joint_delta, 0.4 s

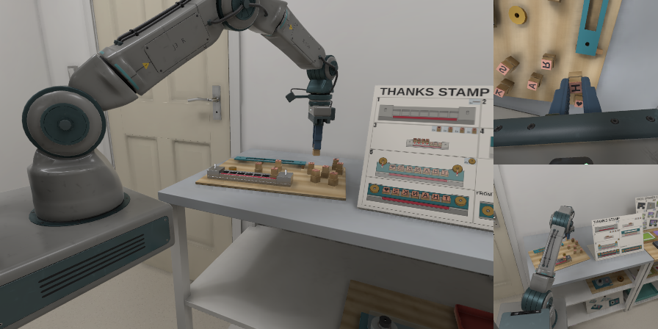R joints 25 50 15 67 -12 64 -134, 677 -184 88, 0 1 -100, 82 57 1, 16. Torso joints 483. Base. Camera -148 -553 276, 76 59 -27, 61 -79 0

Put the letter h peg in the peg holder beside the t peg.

R456415405633585441905497
